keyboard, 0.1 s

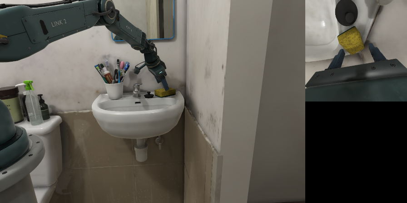R 41 202 947, 31 85 43, -41 -29 87, 74. Camera 1073, -1 29 96, 100 4 0

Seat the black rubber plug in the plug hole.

> a6 r3 s5 i2 e6 j6 x13
